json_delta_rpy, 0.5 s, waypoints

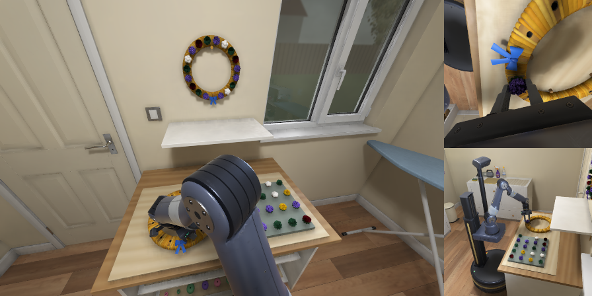R 407 203 74, 17 -30 -94, 86 50 0, 35. Base. Head -10 30. Camera 29 138 691, 85 -15 -50, -17 -98 0

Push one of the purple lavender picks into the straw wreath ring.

{"arm": {"position": {"x": -0.5, "y": -0.5, "z": -17.8}, "rotation": {"roll": 0.3, "pitch": 0.0, "yaw": -0.1}, "grip": 0.23}, "base": {"forward": 0.1, "left": 0.2, "turn_left": 0.0}}
